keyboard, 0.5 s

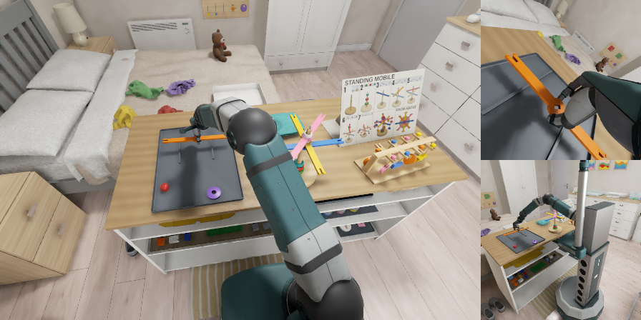R -194 673 697, -9 100 -1, -35 -2 94, 22, tips 15 21 124, 15 71 126, 7 45 64. Base. Head -6 50. Camera 1525, 0 77 64, 100 0 0

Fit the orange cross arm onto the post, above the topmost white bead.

> d91 r75 s9 e7 j1 x15 index -1 1 0
